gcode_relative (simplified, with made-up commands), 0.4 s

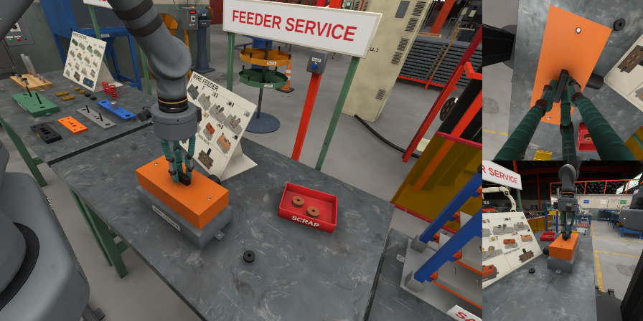R 431 150 965, 0 0 -100, 39 92 0, 25. Base. Camera 178 -286 1385, 60 53 -60, 70 -71 7

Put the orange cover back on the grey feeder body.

G91 G1 X-0.1 Y0.3 Z-9.1 A0.0 B0.0 C0.0 S10.2
